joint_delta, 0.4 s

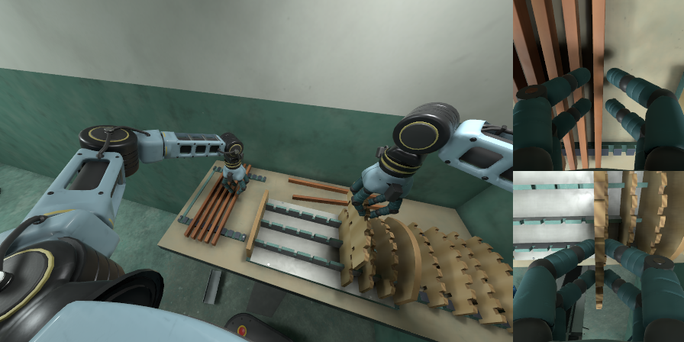R joints 104 36 -94 101 101 -93 148, 461 -116 254, 0 -2 -100, 13 -99 2, 2, tips 19 -8 130, 19 10 131, -19 10 131, -19 -8 130. L joints 89 51 -111 85 -88 68 -50, 517 303 59, 0 -1 -100, 13 -99 1, 15, tips 19 15 131, 19 -16 131, -19 -16 131, -19 16 131. Torso joints 756. Base. Camera 129 35 619, 65 29 -70, 41 -91 0

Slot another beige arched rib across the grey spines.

R421452458506423581552498t500522487i500466477m500466477r500532478 L500501500501500500500499i500500500m500500500r500500500 B500500500
